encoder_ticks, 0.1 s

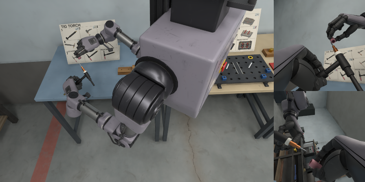R joints 29 -2 84 73 -72 -106, 649 -35 1161, 67 53 -53, -24 82 51, 13, tips 15 33 124, 22 60 125, 5 60 125, -12 43 56, -28 40 51. L joints 11 -3 87 71 -41 -44, 604 61 1051, 41 -70 -58, -74 12 -66, 14, tips 15 -31 124, 22 -60 125, 5 -60 125, -12 -59 122, -30 -55 109. Torso joints 642. Base. Camera -118 420 1803, 40 -49 -78, -83 -56 -7
2383,2027,3005,2873,1232,847,13,15,33,124,22,60,125,5,60,125,-12,43,56,-28,40,51,2173,2014,3043,2858,1585,1543,14,15,-31,124,22,-60,125,5,-60,125,-12,-59,122,-30,-55,109,642,0,0,2048

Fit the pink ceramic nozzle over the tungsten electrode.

2410,2023,2964,2933,1197,756,0,17,53,117,21,51,122,5,52,121,-12,43,56,-27,40,51,2172,2015,3044,2859,1584,1544,0,21,-70,104,20,-38,116,5,-48,119,-13,-55,120,-30,-55,109,642,0,0,2048
